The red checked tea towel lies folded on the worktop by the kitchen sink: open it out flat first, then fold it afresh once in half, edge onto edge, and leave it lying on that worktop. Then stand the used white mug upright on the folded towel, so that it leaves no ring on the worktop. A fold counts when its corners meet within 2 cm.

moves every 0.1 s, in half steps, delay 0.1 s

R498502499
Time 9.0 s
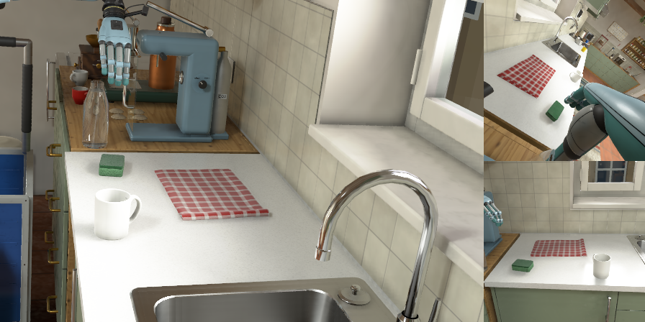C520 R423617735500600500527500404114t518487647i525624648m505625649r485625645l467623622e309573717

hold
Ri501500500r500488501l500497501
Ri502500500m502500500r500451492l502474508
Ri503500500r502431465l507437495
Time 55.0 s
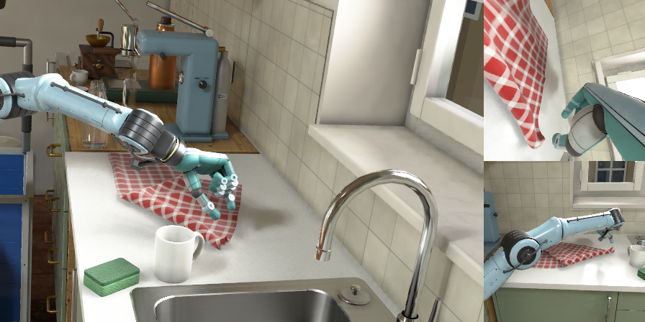C520 R504653604552581472560489579020t518530648i518582649m508552588r488548579l475547571e367614656

R453496634522500540500t501508498i501491498m500500499r500500499l500500499
R451502635523500542500t500501500i500499500m500500501r500500499l500500501
R450504637523500542500t500503500i500498500m500500501l500500501
R450504637523500542500t500510498i501491498m500500498r500500498l500500498
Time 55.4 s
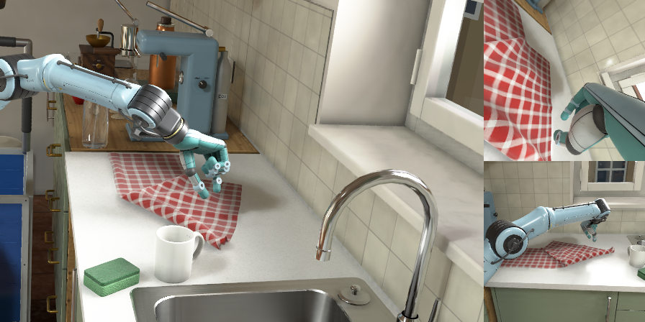C520 R495653626532593483562493578013t518534648i519578649m508552588r488548578l475547571e365607665

R453506636523500542500t500501500i499500500m499500500r500500501l501500500
R453508636523498542500t500495501i499504501r500500501
R453514634522498540500t499493501m500500502l500500501
R454526632519500535500
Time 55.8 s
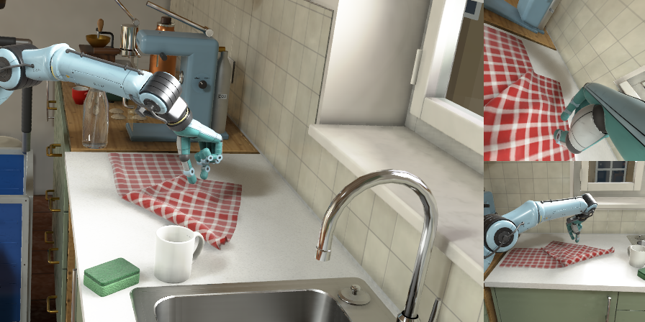C520 R487654649510599494563498578013t518534648i518577649m507552588r488548578l475546571e365603674

R455546629513500524500
R457562618
R465574590
R475576557
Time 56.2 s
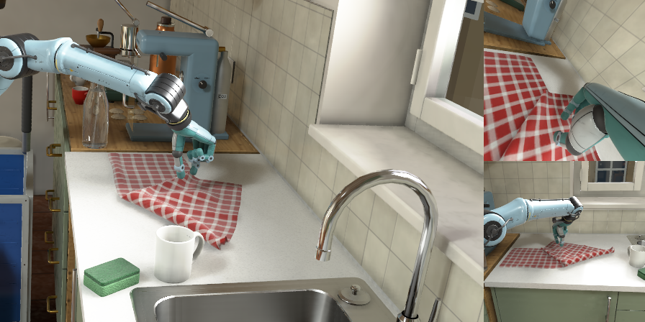C520 R481661667500600499563501577014t518533648i518578649m508552589r488548578l474546571e362599680

R486566527
R494548511
R497528503
hold
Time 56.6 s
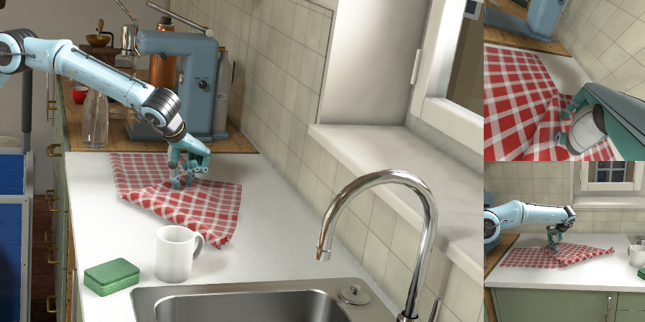C520 R479671672500600500563500578014t518533648i518578649m508552589r488548578l474546571e359597684

hold
hold
R516504504
R535504509i499502500
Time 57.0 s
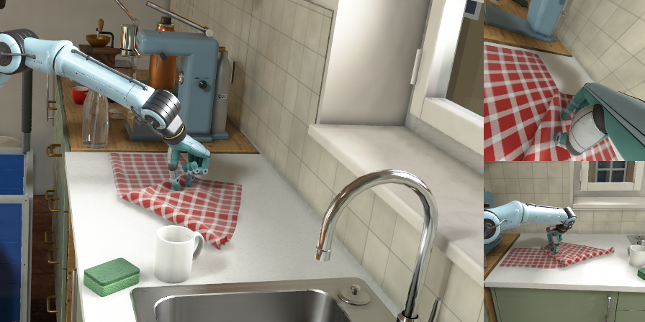C520 R479672672500600500563500578014t518533648i518578649m508552589r488548578l474546571e359597684

R553504513
R557502514
R558504517
R560502517i500503501
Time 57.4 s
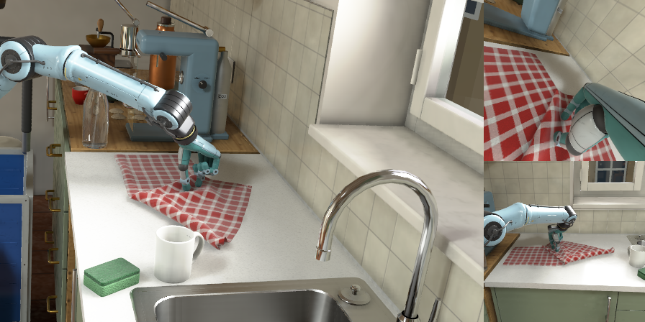C520 R487672674500600500563500578014t518533648i518577649m508552589r488548578l474546571e365601684

R560502516
R560502516t501500501
R560504516i499503501
R560504516
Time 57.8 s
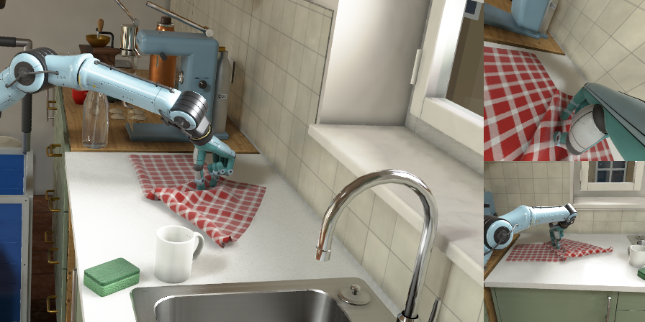C520 R497672676500600500563500578014t518533648i518578649m508552589r488548578l474547571e373607683

R557504514t500500499
R548504513
R533504510
hold
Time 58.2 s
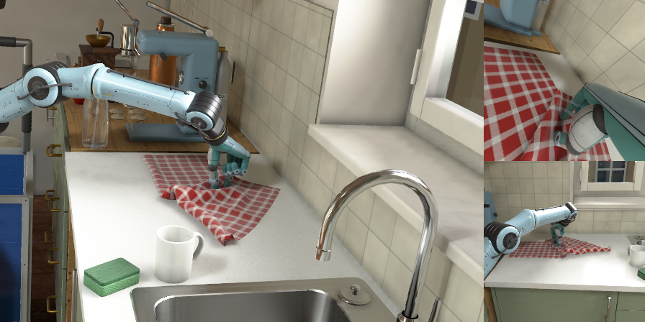C520 R507672679500600500563500578014t518533647i518579650m508552589r488548578l474546571e384617683

Ri499502500
hold
hold
Rt500500501
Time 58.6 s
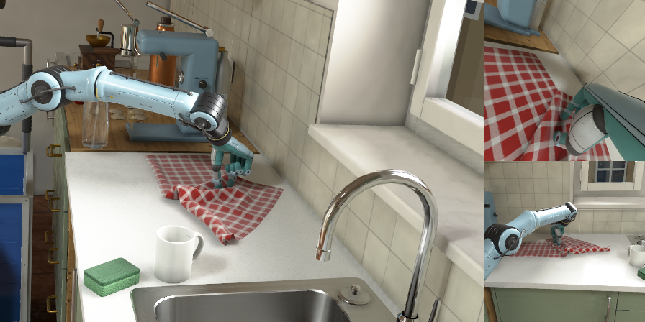C520 R507672679500600500563500578015t518533647i518578649m508552589r488548578l474546571e384618683

hold
R496488499501502498500i500503500
R497460497499504496500
R497434486499510491500
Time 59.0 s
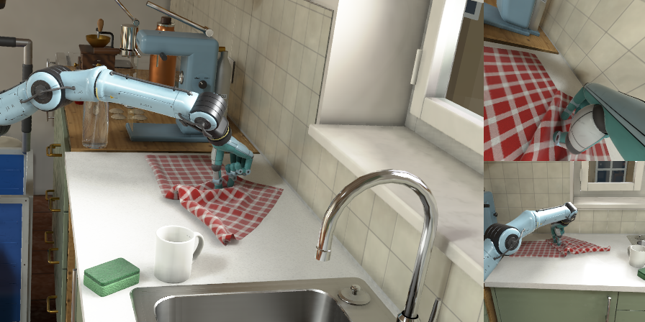C520 R507670679500600500564500577015t518533648i518580649m508552589r488548578l474547571e384617683

R496418471496518488500i500499500
R497432450491526488500
R499460432487534489500i500498500
R500482417484540490500
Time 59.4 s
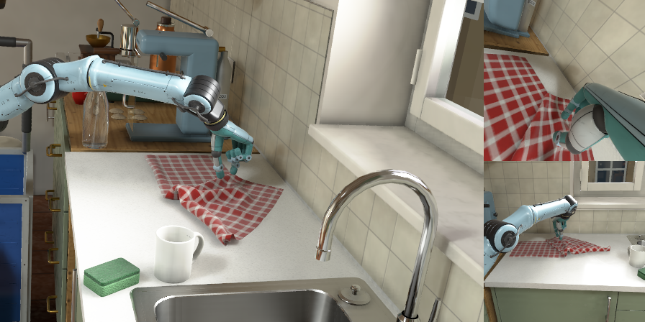C520 R508659674506600497571498570015t518533648i518580649m508552589r488548578l474546571e380613683

R501496409482544491500
R502498405482546491500
R502500405482546491500
R503504403480546491500
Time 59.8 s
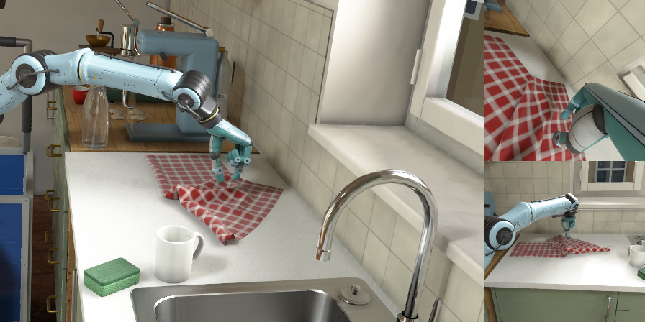C520 R509658659508599486586500551015t518533648i518579649m508552589r488548578l474547571e375608682

R503512403480544491500
R503522403480544491500
R503538403479544492500
R503552416481536495500
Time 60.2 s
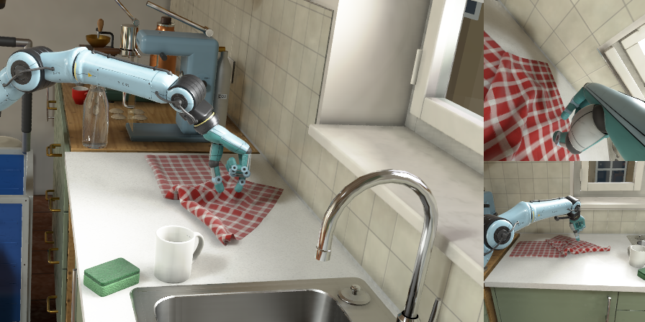C520 R510660643507597475596500528015t518533648i518579649m508552589r488548578l474547571e372606681

R500562441484526496500e524518498
R499562468
R498554487
R497538497
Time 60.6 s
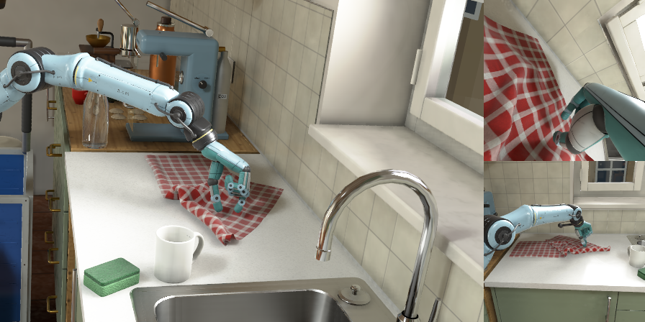C520 R510670633505594467599500514015t518533648i518579649m508552589r488548578l474547571e373607680

hold
hold
R498504499
hold
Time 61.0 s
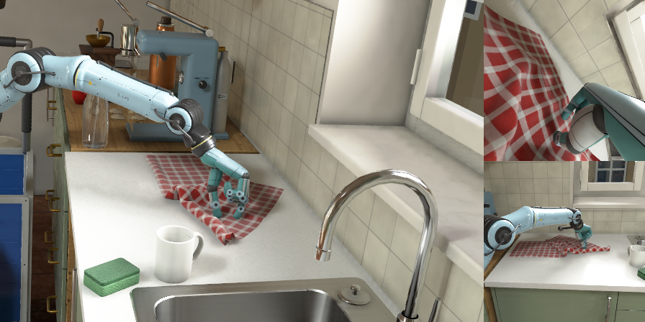C520 R510672633505594466599500514015t518533648i518579649m508552589r488548578l474547571e373607680

Rt500500499
R501504498
R512504496500492500500
R528502493500484500500
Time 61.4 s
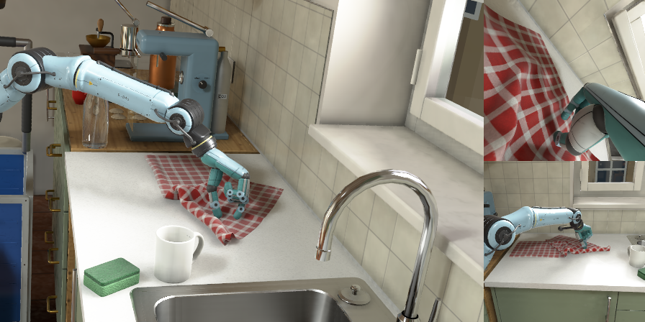C520 R510672633505594466599500514014t518533648i518578649m508552589r488548578l474547571e373607680

R539502491500476500500
R544504490500474500500
R545504489501472498500
R546502489501474498500i499501500
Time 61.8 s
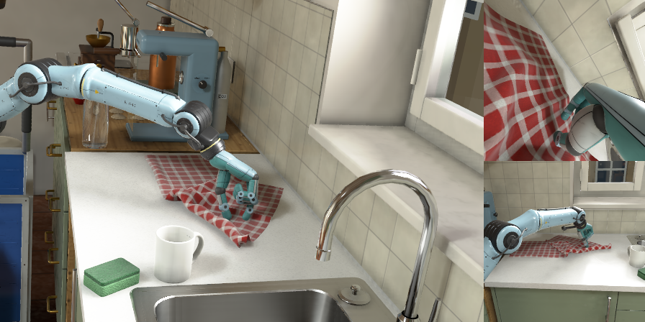C520 R517672632509594467596500526014t518533647i518578649m508552589r488548578l474547571e378613677

R545502489500474500500
R539502491500476500500
R526502492i500501500
hold
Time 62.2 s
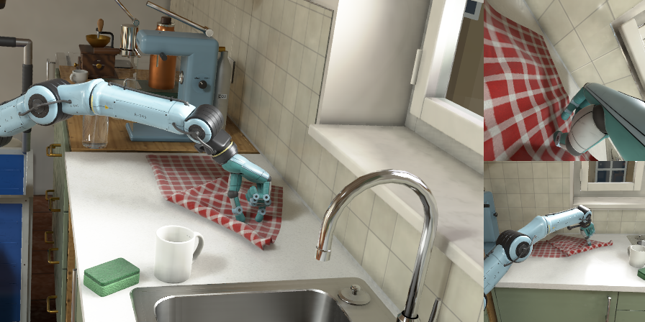C520 R525672630514594468591500541014t518533647i518578649m508552589r488548578l474547571e388627671

hold
Rt500501500i500498500m500500499
Rt501506499i501494499m500500497r500500498l501500498
Rt501510498i502490498m500500496r500500496l501500497
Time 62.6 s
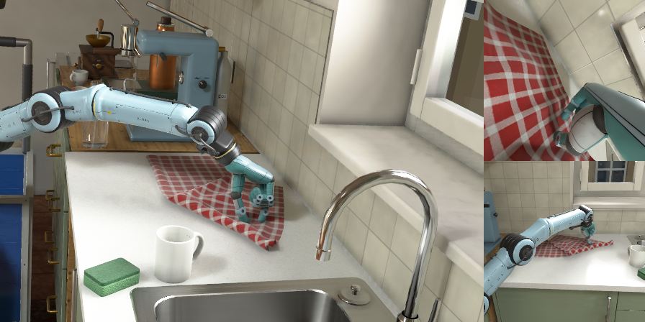C520 R526672630514594469591500542013t518533647i518577649m508552588r488548578l474547571e389629671

R490488505499498497500t500508498i501492498m500500496
R482462515499496491500t500502500i500498500m500500496r500500496l501501497
R473438533498494489500t500498501i499502501m500500496r500500497l501501497
R464426557500490489500t499491502i498509502m500499504r500500502l500500502
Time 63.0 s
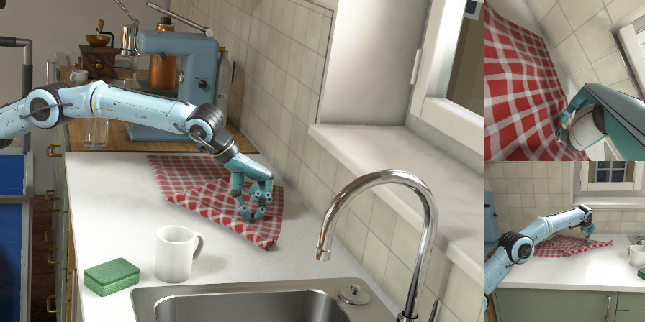C520 R525668631518593468590498543003t519540646i519570648m508552582r488548573l475547566e385623672

R461438584503484497500m500499505r500499504l499500504
R459458606509478505500i499506501r500500503
R469478585510482508500m499501502r500500502l500500502
R481492553r500501502
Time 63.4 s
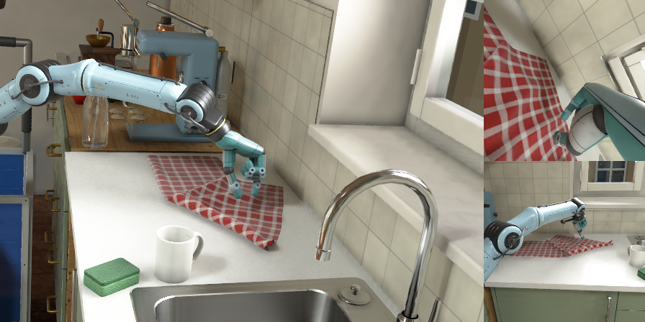C520 R520660644521594472586496550014t517533648i518578649m508551587r488547577l474547570e379614677

hold
hold
hold
R490498528503494503500
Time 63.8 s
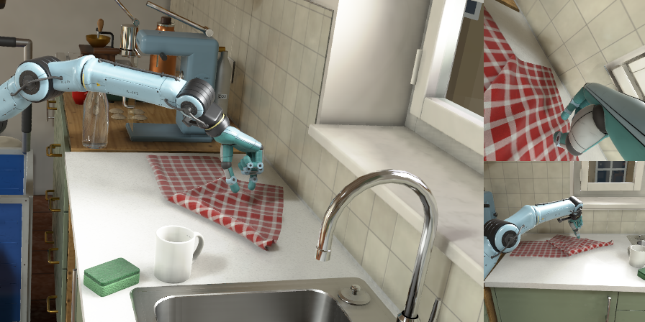C520 R518659649520595474585496553015t517532648i518578649m507552588r489548578l474547571e378612679

R481494559506488506500
R472490596510480512500
R465488615514474516500
R464490627517472519500
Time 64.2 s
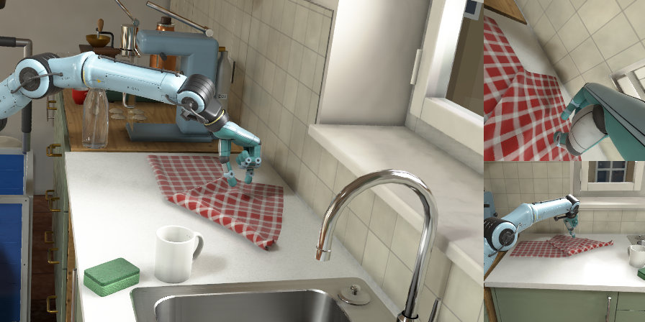C520 R515658661517597480580498560015t517532648i518578649m507552588r489548578l474547571e377610683

R462488633517470519500
R462488633518470519500i501500500
R462488635519470518500
R462490633519470518500
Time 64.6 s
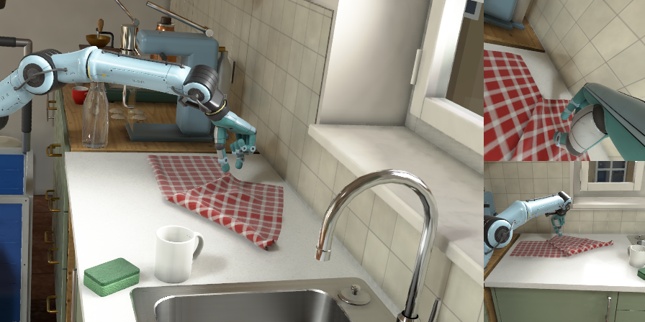C520 R509656683509599491569500572015t517532648i519578649m507552588r489548578l474547571e378609688

R462496635517470517500
R464508634512476515500i499500500
R466522635507480509500
R467532637504484506500
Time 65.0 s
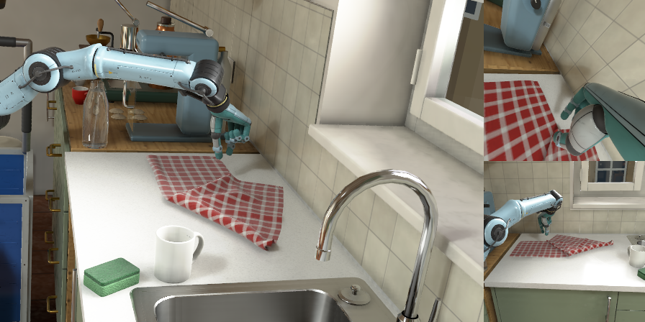C520 R504656705502600499558500581015t517532648i518578649m507552588r489548578l474547571e378608695

R468538635503486503500
R469542633501488503500
R469542627501488503500
R473534609500490500500
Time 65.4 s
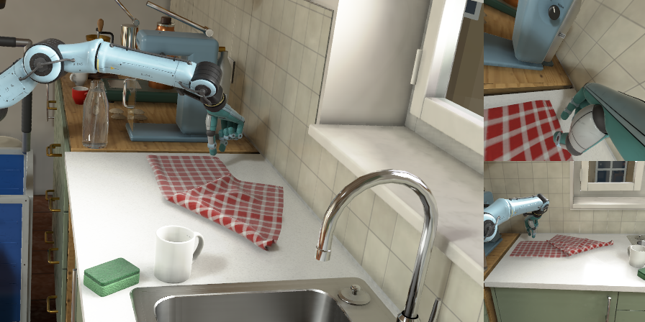C520 R500662724501600500553500585015t517532648i518579650m507552588r489548578l474547571e376605702

R480528584500492500500
R486514550
R491510524
hold
